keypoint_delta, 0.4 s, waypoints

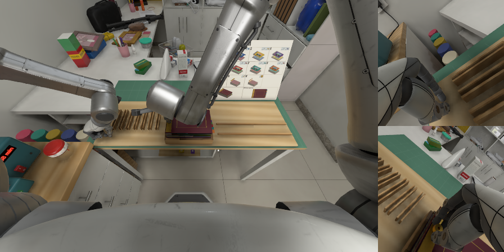R -85 422 338, 0 100 1, -10 -1 100, 10, tips 16 36 134, 26 63 135, 7 62 136, -12 47 60. L -385 513 305, 0 100 0, 100 0 0, 0, tips 17 -41 133, 18 -61 134, 7 -47 79, -11 -44 69. Base. Head 0 55. Camera 537, 0 82 57, 100 0 0

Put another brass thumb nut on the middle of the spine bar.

R500502500515500498483500502t499495500i500506500m500506500r500499500 L499505500505500499496500499t500505501i499496501m500500500r500500500 B500500500 E500500
